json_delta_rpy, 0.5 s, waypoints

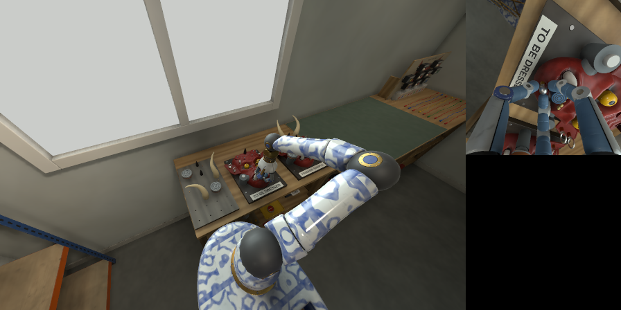R 349 -271 936, 1 -1 -100, 100 -5 1, 17, tips 0 -17 147, 15 9 147, -14 8 146. Base. Camera 10 111 1612, 60 -34 -72, -49 -87 0

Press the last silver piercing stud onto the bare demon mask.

{"arm": {"position": {"x": -1.0, "y": -1.7, "z": 16.0}, "rotation": {"roll": 0.2, "pitch": 0.3, "yaw": -0.5}, "grip": 0.02, "thumb": {"thumb_x": 0.0, "thumb_y": 8.5, "thumb_z": 0.1}, "index": {"index_x": -7.9, "index_y": -5.6, "index_z": -0.7}, "middle": {"middle_x": 6.2, "middle_y": -4.1, "middle_z": 0.2}}, "base": {"forward": 0.0, "left": -0.1, "turn_left": 0.0}}
